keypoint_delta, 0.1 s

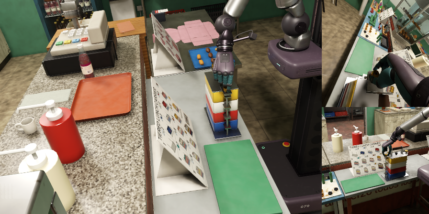R 182 621 989, 0 100 0, -20 0 -98, 8, tips 16 31 124, 15 64 125, 7 45 63, -10 43 56, -22 42 51. Base. Camera 872, -7 56 82, 99 13 0

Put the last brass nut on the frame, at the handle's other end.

R499499500498499492501499509t500501500i500498500m500500500r500500500l500500500 B500500500
